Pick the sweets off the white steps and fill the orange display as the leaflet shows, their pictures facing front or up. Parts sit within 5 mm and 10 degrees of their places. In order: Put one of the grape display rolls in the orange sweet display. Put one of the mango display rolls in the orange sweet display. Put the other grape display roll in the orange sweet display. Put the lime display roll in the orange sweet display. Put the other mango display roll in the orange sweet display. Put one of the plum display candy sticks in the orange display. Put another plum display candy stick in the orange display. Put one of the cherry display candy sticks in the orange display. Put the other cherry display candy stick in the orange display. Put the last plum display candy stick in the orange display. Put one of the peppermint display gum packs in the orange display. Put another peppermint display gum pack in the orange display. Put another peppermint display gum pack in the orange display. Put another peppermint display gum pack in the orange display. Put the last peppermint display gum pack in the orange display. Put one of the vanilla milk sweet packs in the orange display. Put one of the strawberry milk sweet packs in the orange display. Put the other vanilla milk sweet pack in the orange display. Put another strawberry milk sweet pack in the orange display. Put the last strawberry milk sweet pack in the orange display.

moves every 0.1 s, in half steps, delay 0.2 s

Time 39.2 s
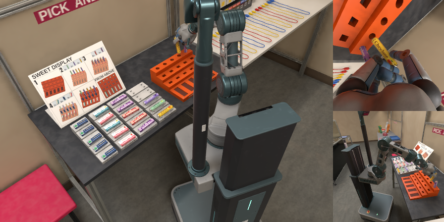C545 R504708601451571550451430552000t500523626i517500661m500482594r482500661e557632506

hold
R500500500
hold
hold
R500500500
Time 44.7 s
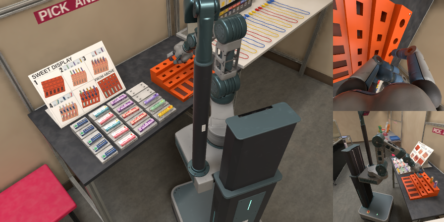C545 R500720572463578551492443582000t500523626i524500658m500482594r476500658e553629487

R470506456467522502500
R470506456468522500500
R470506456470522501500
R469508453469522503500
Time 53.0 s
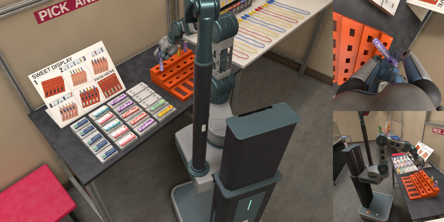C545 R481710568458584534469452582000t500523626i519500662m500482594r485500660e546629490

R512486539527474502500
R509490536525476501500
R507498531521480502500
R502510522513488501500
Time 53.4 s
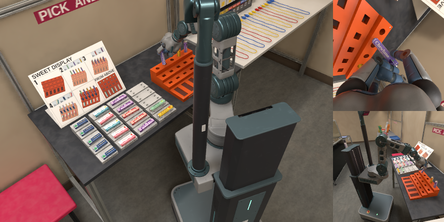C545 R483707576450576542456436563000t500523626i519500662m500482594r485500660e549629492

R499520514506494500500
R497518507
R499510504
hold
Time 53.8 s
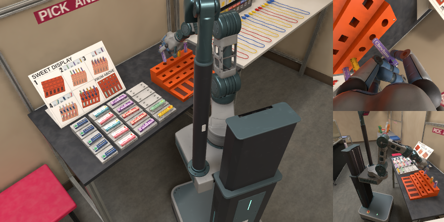C545 R484709581445571544450430551000t500523626i519500662m500482594r485500660e549630497

hold
hold
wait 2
R503508499503502503500
R503512497505502504500
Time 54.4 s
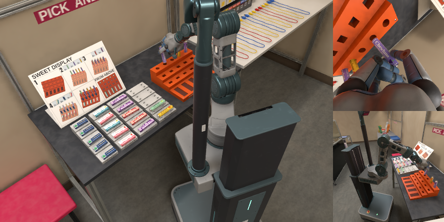C545 R484710582445571544450430551000t500523626i519500662m500482594r485500660e549630498

R503512497
R500510500
R499508502
R499504504499500502500
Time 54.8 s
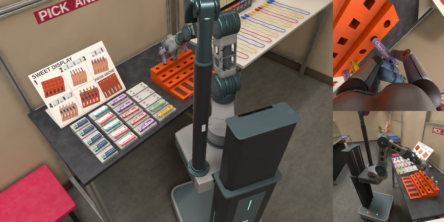C545 R484712581444569546452428550000t500523626i519500662m500482594r485500660e549630498

R499500502503500503500
R503502499508500507500
R508506490515500512500
R512510485519500518500
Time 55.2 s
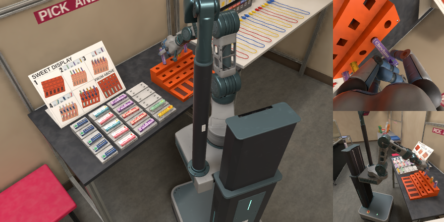C545 R484713582444568546452427549000t500523626i519500662m500482594r485500660e549630499

R516514483522500522500
R516516483522500520500
R511520487515500512500
R505520493
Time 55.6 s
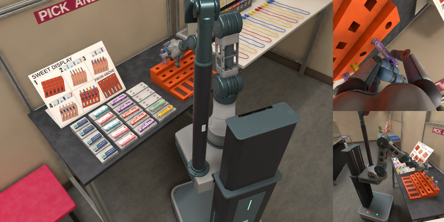C545 R486715580437555554461417540000t500523626i519500662m500482594r485500660e552630499

R501522498
R500520500
R502514501
hold
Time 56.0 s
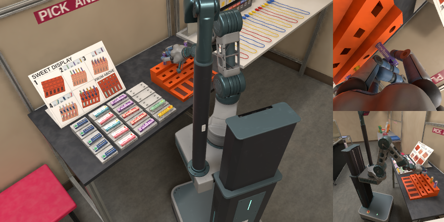C545 R487719578434548557466413535000t500523626i519500662m500482594r485500660e552631504

hold
hold
Ri508500499r492500500
Ri508500500
Ri508500500r492500500
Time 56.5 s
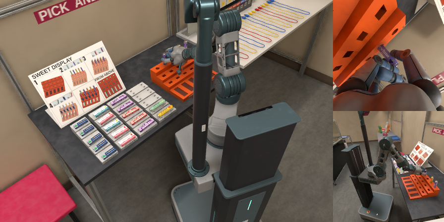C545 R487720578434548557466413535000t500523626i519500662m500482594r485500660e552632505

Ri508500499
Ri501500498r499500498
Ri497500497r501500498
Ri494500497r501500498
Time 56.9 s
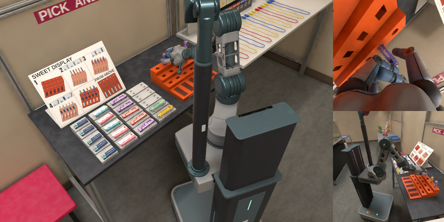C545 R487720578434548557466413535000t500523626i527500661m500482594r477500660e552632505

hold
Rr500500499
hold
hold
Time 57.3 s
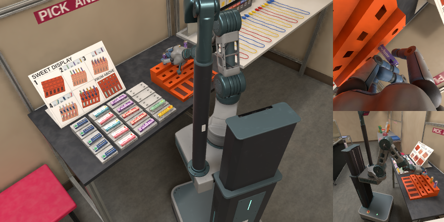C545 R487720578434548557466413535000t500523626i523500658m500482594r478500658e552632505

R510492487497500501500i499500500e516496481
R517484474496502500500e529490460
R520482467487510499500e527486442
R511486466477516499500e517486436
R502496462470522499500e511488440
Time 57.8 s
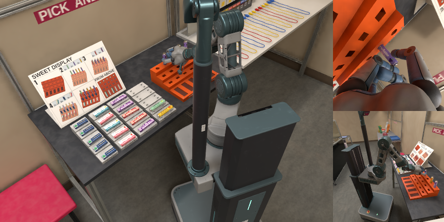C545 R489719576434549557466413536000t500523626i522500658m500482594r478500658e555631502

R497502460468524498500e509492450
R493504458468524498500e510496463
R488506459468524498500e510500474
R488506459468524498500e511500483
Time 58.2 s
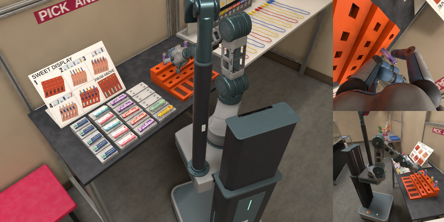C545 R491718568442560555473422556000t500523626i522500658m500482594r478500658e558629490

R488506459468524500500e508500490
R490508460468524500500e505500498
R488508459468522498500e503500503
R491508458467522497500
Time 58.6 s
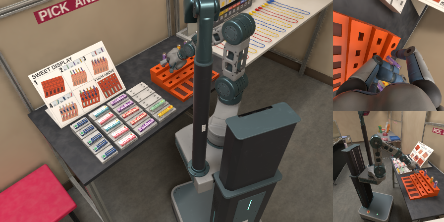C545 R489719559451572549484437576000t500523626i522500658m500482594r478500658e560629486

R490506460466522499500
R488506461468522500500
R488508459468522498500
R490508460468524498500
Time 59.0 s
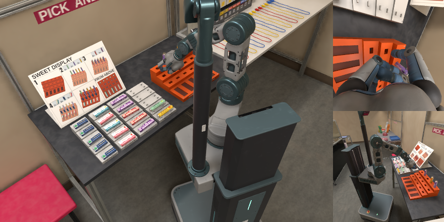C545 R487721550459583539497457590000t500523626i522500658m500482594r478500658e560629486

R490508460468524498500
R490508460468522500500
R490508461468522500500
R491508462468522498500
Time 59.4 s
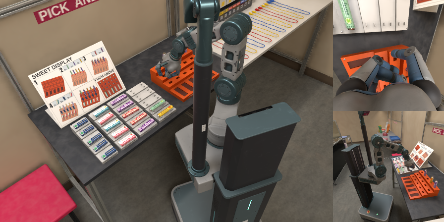C545 R485723541466590525513478597000t500523626i522500658m500482594r478500658e558629487

R490510460468522498500
R490510460466524499500
R490508460466524499500
R492508460468522500500
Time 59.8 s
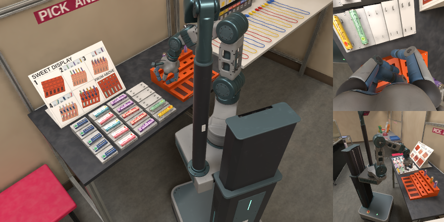C545 R483725533469595510529499596000t500523626i522500658m500482594r478500658e554629489

R492508460468522500500
R492510460468522500500
R490510461468522500500
R490510460468522500500
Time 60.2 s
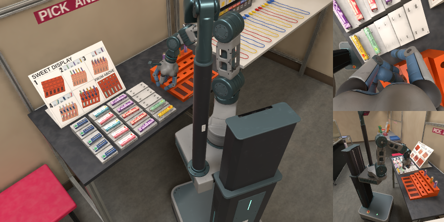C545 R482727524470595493544521587000t500523626i522500658m500482594r478500658e551629492

R491510462468524498500
R494514467470522499500
R494520476474518500500
R499524487482512502500
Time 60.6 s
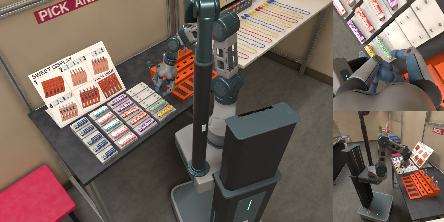C545 R480729515468592477558539572000t500523626i522500658m500482594r478500658e548630496

R500524494491506501500
R501516498
R500508500
R500504500500500500500
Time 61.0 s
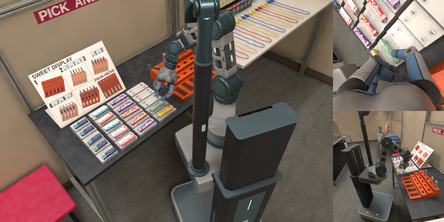C545 R479733511465588468564547560000t500523626i522500658m500482594r478500658e544631500

hold
hold
hold
hold
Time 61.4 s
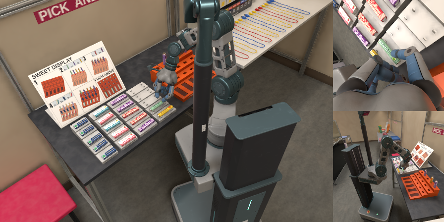C545 R479734511465588468565548560000t500523626i522500658m500482594r478500658e544632501

R497520501
R495538502499500502500
R496544500
R500538500
R503522499
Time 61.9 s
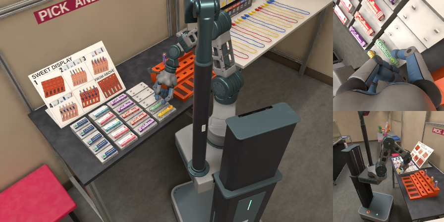C545 R478739511465588467564548560000t500523626i522500658m500482594r478500658e542633503

hold
R500500500
hold
hold
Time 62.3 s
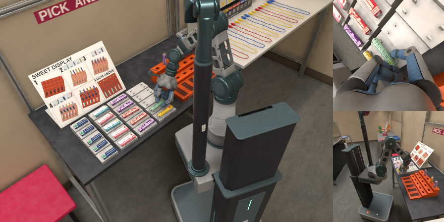C545 R478743511465588467564548560000t500523626i522500658m500482594r478500658e539634506

Ri492500500r508500500
hold
Ri492500500r508500500
Ri492500499r508500500
Ri492500499
Ri491500498r508500499
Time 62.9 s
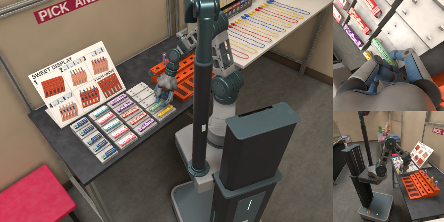C545 R478743511465588467564548560000t500523626i518500659m500482594r482500659e539634506

Ri489500497r512500496
Ri485500494r516500493
Ri482500491r518500491
hold
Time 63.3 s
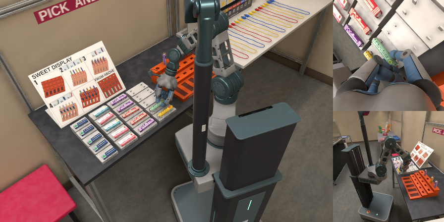C545 R478743511464588467564548560000t500523626i518500661m500482594r483500661e539634505

hold
R500486500
R500468500
R500454500
R500452500
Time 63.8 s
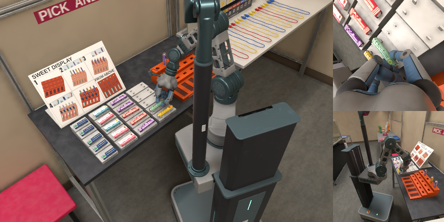C545 R478742511465588467564548560000t500523626i517500661m500482594r483500661e540634505

R500468500
R500488500
hold
hold
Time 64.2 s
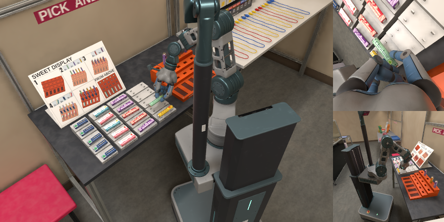C545 R478733511464588468564548560000t500523626i517500661m500482594r483500661e544632501

hold
R499492504504496500500
R499486508511492500500
R500484515520488499500
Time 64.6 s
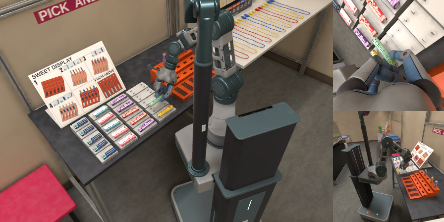C545 R478733511465588467564548560000t500523626i517500661m500482594r483500661e544632501

R500486522527486498500
R500484528532482500500
R500484528534480501500
R502484529535482499500
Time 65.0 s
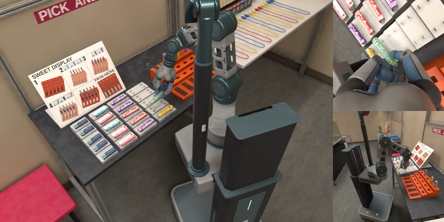C545 R478730515468592478558538572000t500523626i517500661m500482594r483500661e546630497

R502484529533482498500
R502484529533482498500
R502484529535480499500
R500484528535480499500
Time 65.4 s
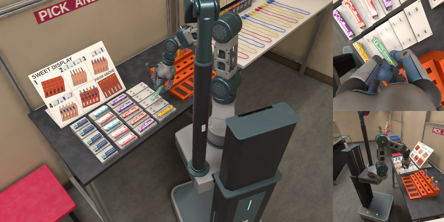C545 R478727522470595496547519586000t500523626i517500661m500482594r483500661e549629491

R500484528535480499500
R502486529535482499500
R502486529535482499500
R502486529533482498500
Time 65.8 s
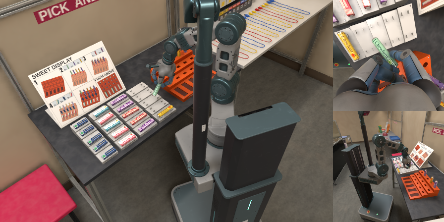C545 R478724528469594515534496594000t500523626i517500661m500482594r483500661e553629487

R502484529532480500500
R502484529534480501500
R502486529535482499500e516498504
R501486530535482499500e512498507
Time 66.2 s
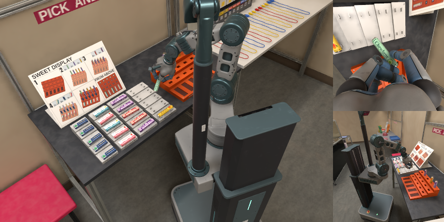C545 R479721535466588533521473594000t500523626i517500661m500482594r483500661e557629485

R503486529534482501500e511498504
R502486529532480500500e509500499
R502486529533480498500e506502496
R501486530535480499500
